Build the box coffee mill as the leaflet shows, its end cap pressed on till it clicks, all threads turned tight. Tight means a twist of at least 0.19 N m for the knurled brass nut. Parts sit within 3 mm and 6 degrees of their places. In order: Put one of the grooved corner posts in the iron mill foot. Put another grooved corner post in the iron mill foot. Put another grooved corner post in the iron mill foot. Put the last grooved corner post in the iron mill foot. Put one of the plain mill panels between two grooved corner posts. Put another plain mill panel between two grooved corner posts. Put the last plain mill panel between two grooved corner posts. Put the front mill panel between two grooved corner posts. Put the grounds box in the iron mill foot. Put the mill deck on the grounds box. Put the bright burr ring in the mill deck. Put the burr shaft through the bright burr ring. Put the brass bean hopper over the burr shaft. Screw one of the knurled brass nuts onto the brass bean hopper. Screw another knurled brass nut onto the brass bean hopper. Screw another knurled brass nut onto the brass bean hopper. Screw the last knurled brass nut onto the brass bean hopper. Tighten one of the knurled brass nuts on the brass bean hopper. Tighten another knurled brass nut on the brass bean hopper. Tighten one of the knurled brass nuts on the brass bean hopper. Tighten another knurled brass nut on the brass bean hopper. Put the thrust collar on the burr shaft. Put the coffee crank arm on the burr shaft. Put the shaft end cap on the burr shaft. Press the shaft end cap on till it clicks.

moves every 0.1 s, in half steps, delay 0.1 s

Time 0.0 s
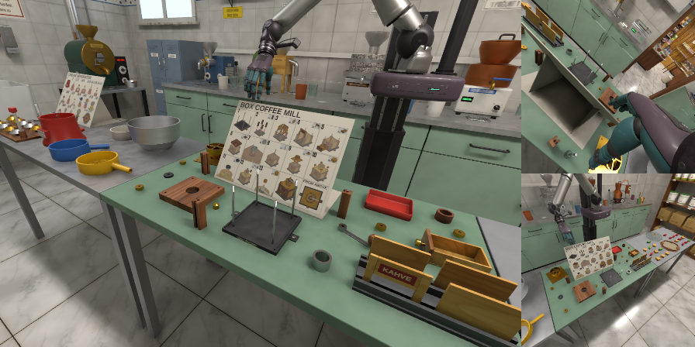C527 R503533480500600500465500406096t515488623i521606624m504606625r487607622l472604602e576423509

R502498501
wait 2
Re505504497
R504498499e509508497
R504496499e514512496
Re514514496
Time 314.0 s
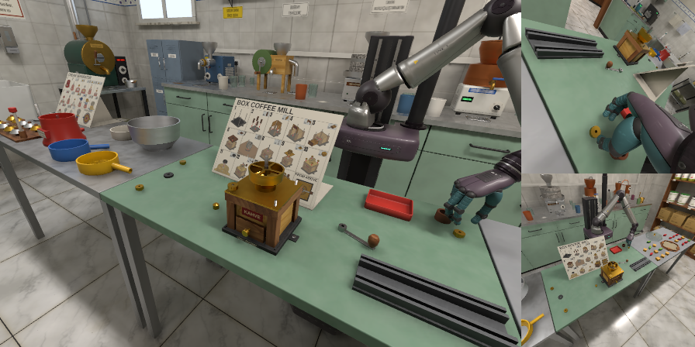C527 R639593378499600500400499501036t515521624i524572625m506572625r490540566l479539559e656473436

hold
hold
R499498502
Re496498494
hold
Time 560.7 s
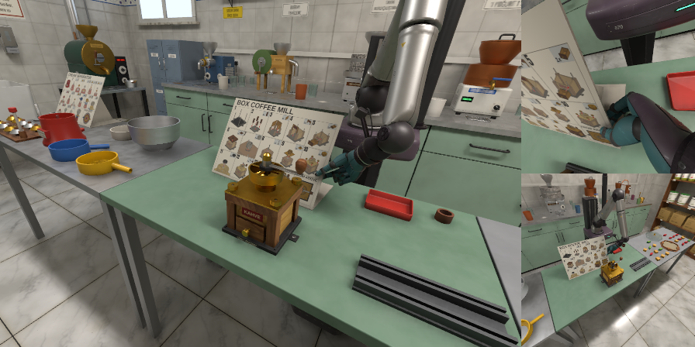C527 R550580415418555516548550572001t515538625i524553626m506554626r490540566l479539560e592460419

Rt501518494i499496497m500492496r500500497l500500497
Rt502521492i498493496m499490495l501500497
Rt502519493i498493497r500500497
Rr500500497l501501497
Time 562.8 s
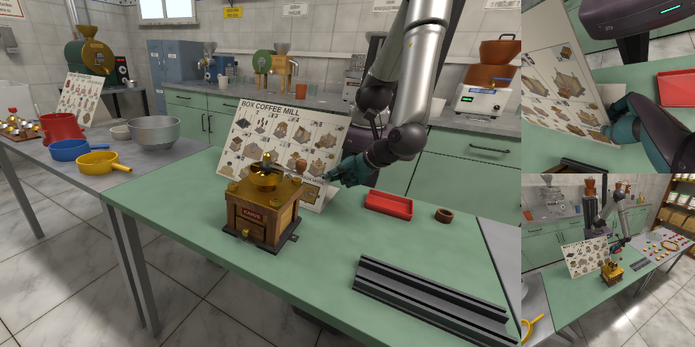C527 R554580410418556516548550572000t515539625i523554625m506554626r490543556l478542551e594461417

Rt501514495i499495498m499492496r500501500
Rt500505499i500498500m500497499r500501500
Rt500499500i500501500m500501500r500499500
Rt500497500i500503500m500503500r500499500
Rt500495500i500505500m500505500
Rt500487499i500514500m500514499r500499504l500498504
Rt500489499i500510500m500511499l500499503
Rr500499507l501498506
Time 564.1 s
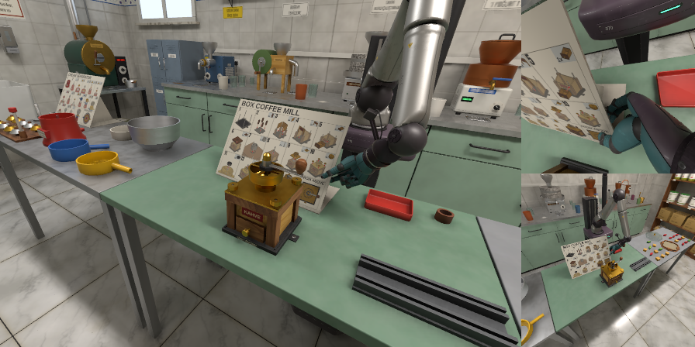C527 R554580410418556516548550572024t515527624i523566625m506566625r490540565l478539559e594461417

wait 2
R513490500t500490500i500510500m500511500
R528480498
R539470496
R544464495m500503500
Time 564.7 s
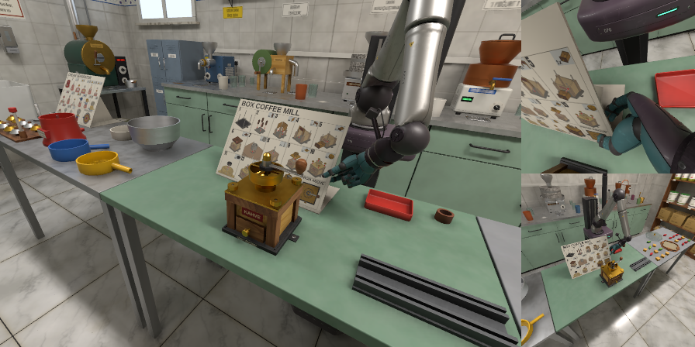C527 R557578410418556516548550572041t515519625i523575625m506576625r490540566l478540559e595459419

R546456494
R551448493
R546448494
R537456495
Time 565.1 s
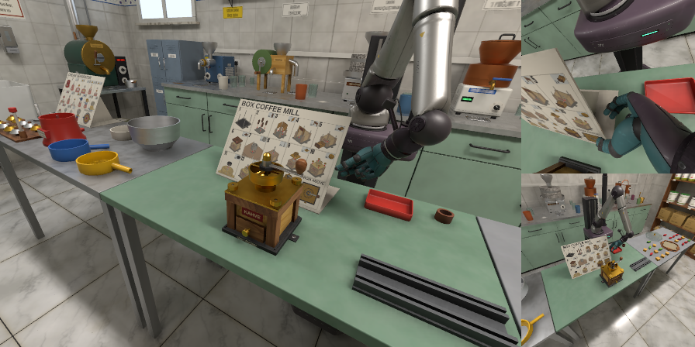C527 R565570408418556515548550572045t515517624i523576625m506577625r490540566l478540559e598455425

R522474497
hold
hold
hold
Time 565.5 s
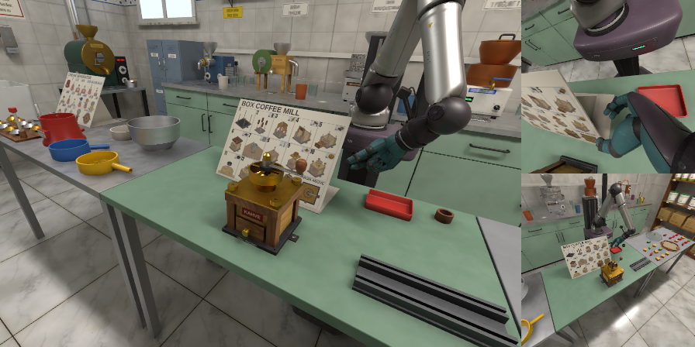C527 R569566407418556515548550572045t515517624i523576625m506577625r490540566l478540559e599454427

R499498504
hold
hold
hold
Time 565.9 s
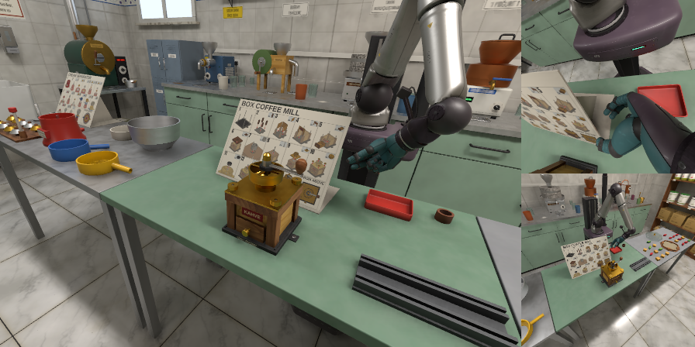C527 R569566407418556516548550572045t515517624i523576625m506577625r490540566l478540559e599454428

hold
hold
hold
hold
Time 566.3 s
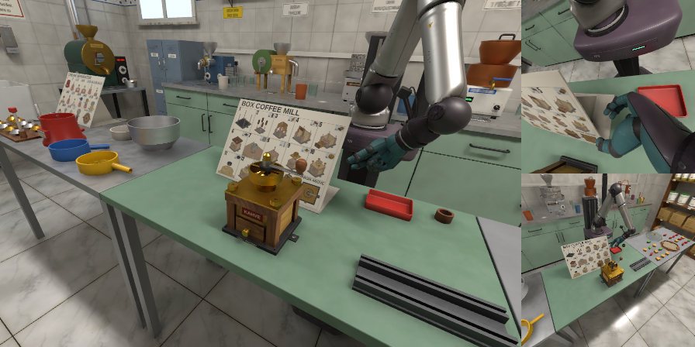C527 R569566407418556516548550572045t515517624i523576625m506577625r490540566l478540559e599454428

done
